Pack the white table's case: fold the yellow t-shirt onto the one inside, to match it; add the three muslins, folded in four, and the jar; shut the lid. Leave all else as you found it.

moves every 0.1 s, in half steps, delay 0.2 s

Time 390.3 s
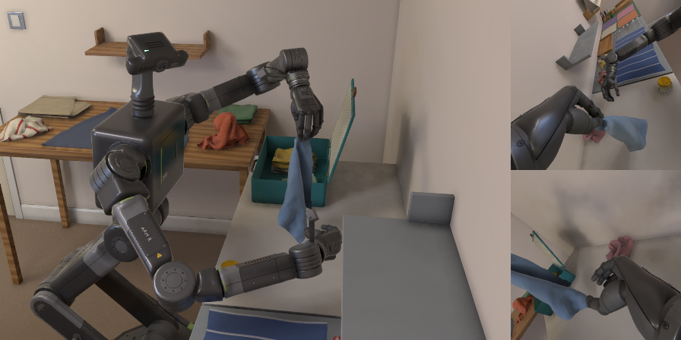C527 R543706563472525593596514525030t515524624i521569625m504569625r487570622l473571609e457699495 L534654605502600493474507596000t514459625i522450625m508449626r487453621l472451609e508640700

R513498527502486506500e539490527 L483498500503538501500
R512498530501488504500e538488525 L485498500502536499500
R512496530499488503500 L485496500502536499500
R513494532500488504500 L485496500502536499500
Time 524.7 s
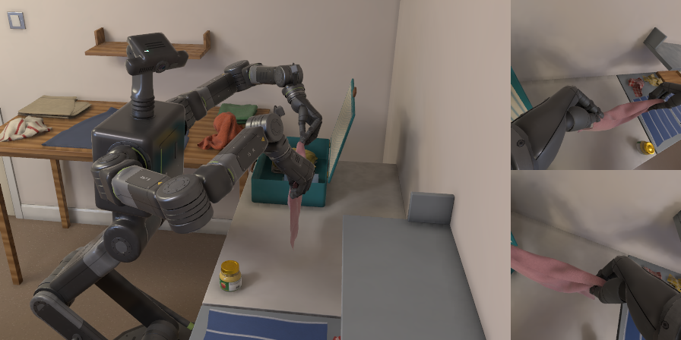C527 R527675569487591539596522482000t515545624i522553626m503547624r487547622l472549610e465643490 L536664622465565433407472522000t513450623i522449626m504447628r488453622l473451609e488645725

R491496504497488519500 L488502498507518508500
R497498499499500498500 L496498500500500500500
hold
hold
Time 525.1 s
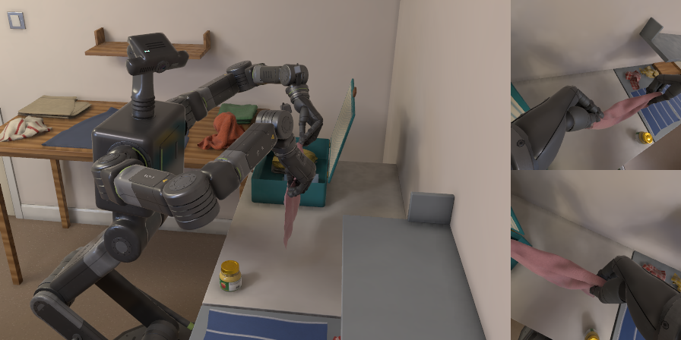C527 R526674570473589537594533489000t515545624i522553626m503547624r487547622l472549610e468642492 L535664622458566437409468527000t513450623i522449626m504447628r488453622l473451609e490645723

hold
hold
hold
hold
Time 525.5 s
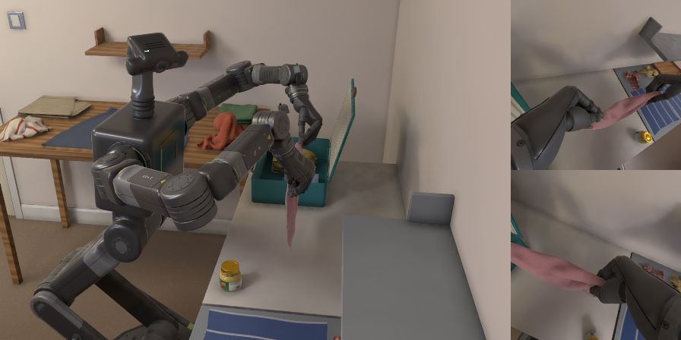C527 R526674569479590538595528486000t515545624i522553626m503547624r487547622l472549610e467642492 L535664622458566437409468527000t513450623i522449626m504447628r488453622l473451609e490645723

hold
hold
hold
hold
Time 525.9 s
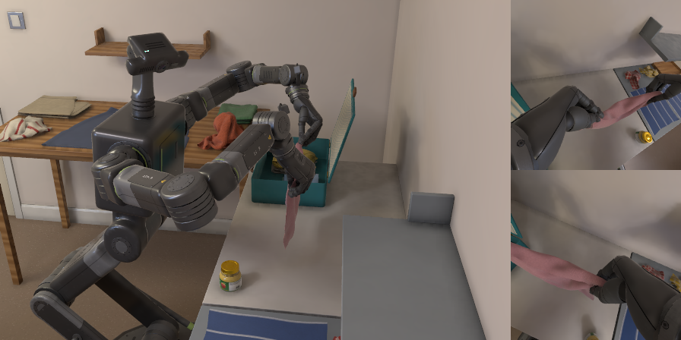C527 R526675569479590538595528486000t515545624i522553626m503547624r487547622l472549610e467642492 L535664622458566437409468528000t512450623i522449626m504447628r488453622l473451609e490645723

hold
hold
hold
hold
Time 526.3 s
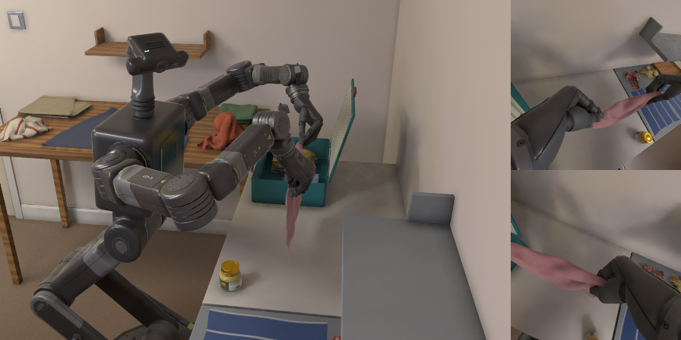C527 R526675569479590538595528486000t515545624i522553626m503547624r487547622l472549610e467642492 L535664622458566437409468528000t512450623i522449626m504447628r488453622l473451609e490645723

hold
hold
hold
hold
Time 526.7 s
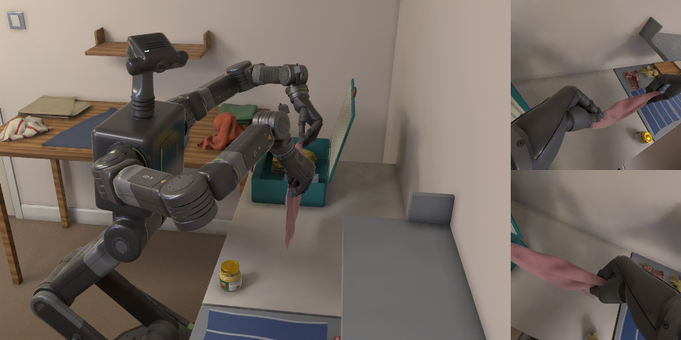C527 R526675569479590538595528486000t515545624i522553626m503547624r487547622l472549610e467642492 L535664622458566437409468528000t513450623i522449626m504447628r488453622l473451609e490645723

hold
hold
hold
hold
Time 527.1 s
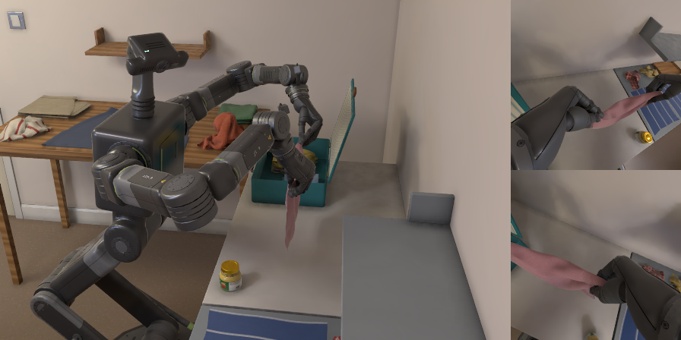C527 R526675569479590538595528486000t515545624i522553626m503547624r487547622l472549610e467642492 L535664622458566437409468528000t513450623i522449626m504447628r488453622l473451609e490645723

hold
hold
hold
hold
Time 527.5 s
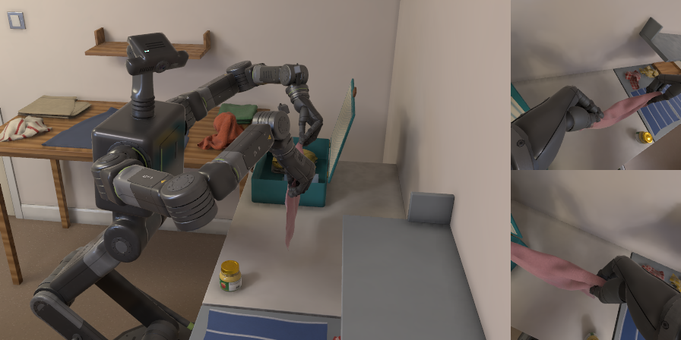C527 R526675569479590538595528486000t515545624i522553626m503547624r487547622l472549610e467642492 L535664622458566437409468527000t513450623i522449626m504447628r488453622l473451609e490645723

hold
hold
hold
hold
hold
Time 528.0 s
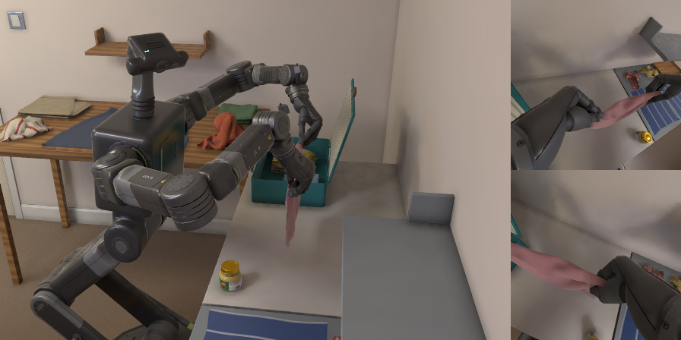C527 R526675569479590538595528486000t515545624i522553626m503547624r487547622l472549610e467642492 L535664622458566437409468527000t513450623i522449626m504447628r488453622l473451609e490645723

hold
hold
hold
hold
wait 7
